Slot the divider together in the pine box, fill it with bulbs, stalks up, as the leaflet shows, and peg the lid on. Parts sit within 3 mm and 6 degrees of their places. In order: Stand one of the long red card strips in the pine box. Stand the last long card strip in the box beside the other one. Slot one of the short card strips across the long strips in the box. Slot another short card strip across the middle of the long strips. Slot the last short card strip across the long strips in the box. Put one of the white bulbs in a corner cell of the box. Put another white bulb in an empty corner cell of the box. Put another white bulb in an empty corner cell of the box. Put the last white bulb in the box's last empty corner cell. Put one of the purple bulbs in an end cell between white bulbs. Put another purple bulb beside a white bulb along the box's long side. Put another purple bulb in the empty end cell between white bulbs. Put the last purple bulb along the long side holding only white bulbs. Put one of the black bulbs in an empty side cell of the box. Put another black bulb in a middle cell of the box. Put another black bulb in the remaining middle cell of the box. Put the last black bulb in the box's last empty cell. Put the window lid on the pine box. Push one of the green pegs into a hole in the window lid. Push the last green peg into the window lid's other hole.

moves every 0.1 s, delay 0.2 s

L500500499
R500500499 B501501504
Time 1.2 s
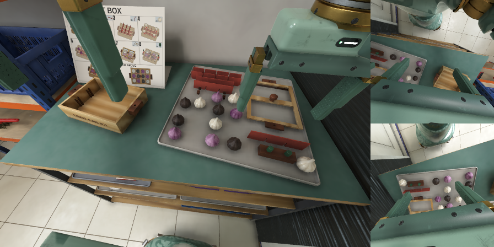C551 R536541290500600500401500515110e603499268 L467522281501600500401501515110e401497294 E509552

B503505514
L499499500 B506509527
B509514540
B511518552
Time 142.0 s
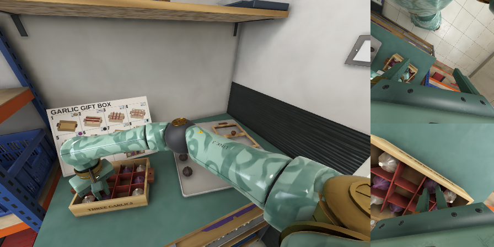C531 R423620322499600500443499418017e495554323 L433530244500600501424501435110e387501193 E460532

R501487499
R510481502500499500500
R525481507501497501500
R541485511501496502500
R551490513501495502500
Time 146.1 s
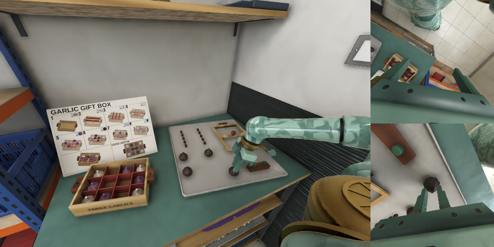C531 R550620355478598502488500401024e611541306 L433530244500600501424501435110e387501193 E460532

hold
hold
hold
hold
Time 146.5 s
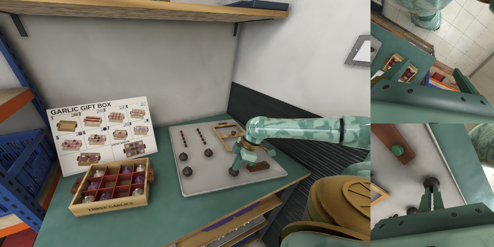C531 R550620355478598502488500401007e611541306 L433530244500600501424501435110e387501193 E460532

hold
R500491500
R500481500
R498469500
R492463500500501500500
R476467499500503500500
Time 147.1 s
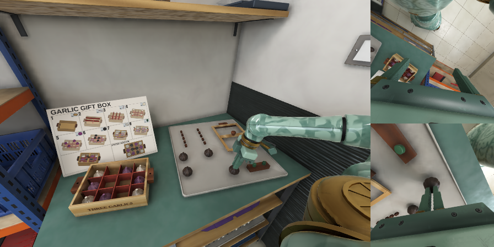C531 R550615355478598502488500401007e612541305 L433530244500600501424500435110e387501193 E460532

R461476499500504500500
R450486499500505500500
R446492499500505500500
R444494498500506501500
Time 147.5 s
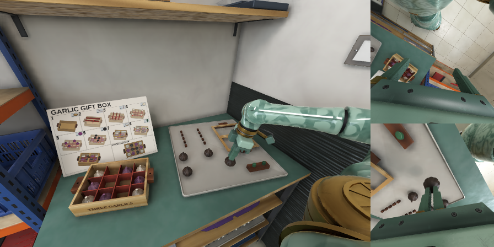C531 R538603355479598504484500401007e607541312 L433530244500600501424500435110e387501193 E460532

R443494498500506501500
R444494498500506500500e461504534
R444495498500506500500e456503532
R444495499501506501500
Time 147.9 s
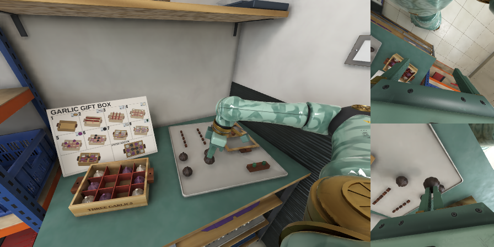C531 R515601354479598505476500403007e592545327 L433530244500600501424500435110e387501193 E460532

R444498498501506501500
R445497498500506501500
R445498498500506500500
R445500498501506500500
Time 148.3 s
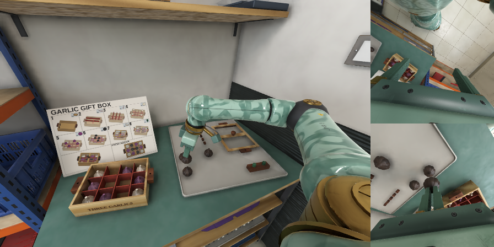C531 R492599353480598507467500406007e572546337 L433530244500600501424500435110e387501193 E460532

R444501499501506501500
R445502498500506501500
R445502498500506501500
R445504499501506500500
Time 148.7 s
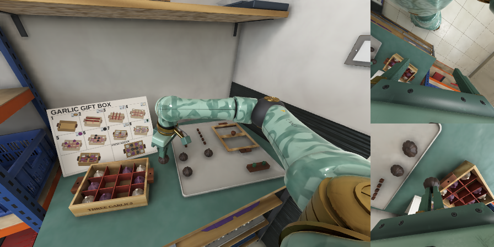C531 R468599352481598509459500409007e548546342 L433530244500600501424500435110e387501193 E460532

R444504499501506501500
R445504498500506501500
R445505498500506501500
R446505499501506501500
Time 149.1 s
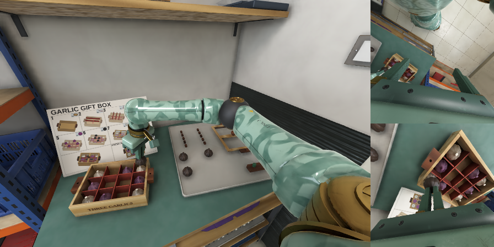C531 R445601352482598510451500413007e525547339 L433530244500600501424500435110e387501193 E460532

R450505499501505501500
R462503499501504501500
R475503500
R489503501
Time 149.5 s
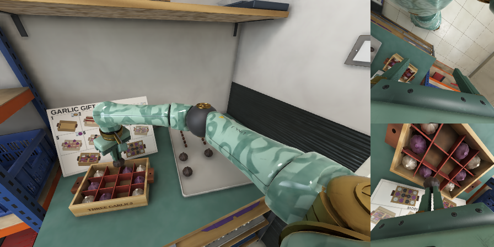C531 R423603351483598511444500417007e503548329 L433530244500600501424500435110e387501193 E460532

R497504501
R501503501
R501502500500501500500
hold
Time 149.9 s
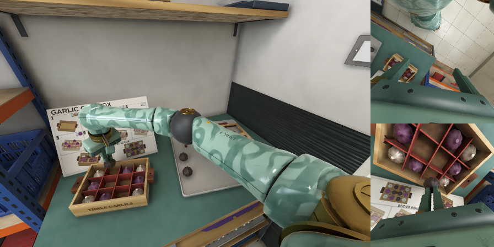C531 R419604351482598512443500418007e499549327 L433530244500600501424500435110e387501193 E460532

R501500500500500500500
hold
hold
R500505500
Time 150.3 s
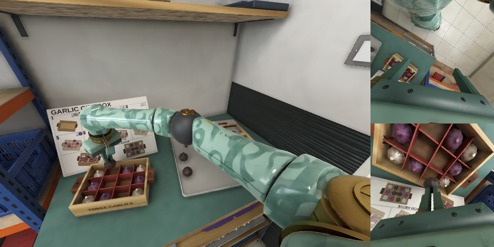C531 R419605351482598512443500418007e499549327 L433530244500600501424501435110e387501193 E460532

R500513500
R500521499
R500526499e499510497
R500525499
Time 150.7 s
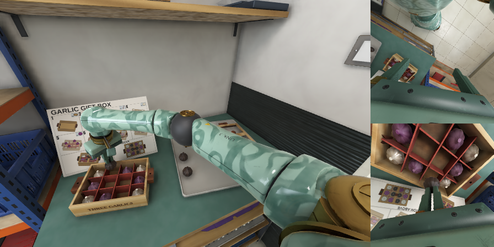C531 R419608351482598512443500418007e499552326 L433530244500600501424501435110e387501193 E460532

R500519499
R501514500
R501509501
hold
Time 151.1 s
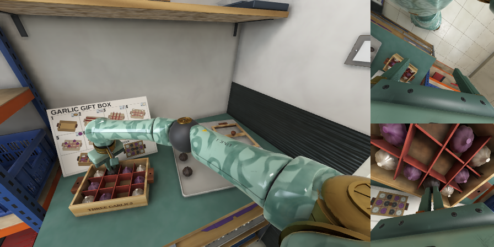C531 R418618351482598512443500418007e498556325 L433530244500600501424501435110e387501193 E460532

R500501499
hold
hold
R500499500500500500510
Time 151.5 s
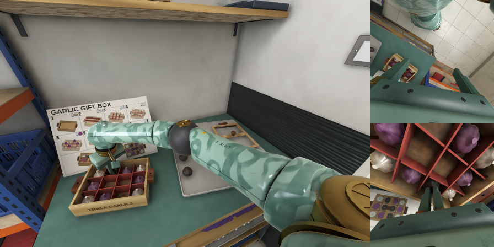C531 R419620351482598512443500418007e498557325 L433530244500600501424501435110e387501193 E460532

hold
R500498499
R501491499
R503484500
